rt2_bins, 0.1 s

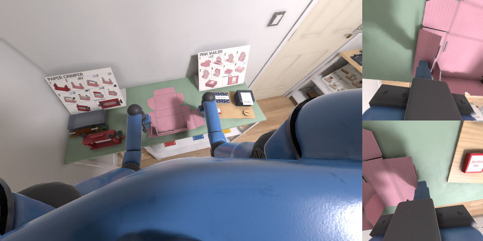R 479 -278 842, 0 -3 -100, 0 -100 3, 0. L 477 140 861, 0 -8 -100, 1 -100 8, 0. Base. Camera 90 -14 1668, 42 -10 -90, -22 -97 0

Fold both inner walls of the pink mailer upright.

0 128 129 128 128 128 129 255 128 123 124 122 128 128 255 128 128 128
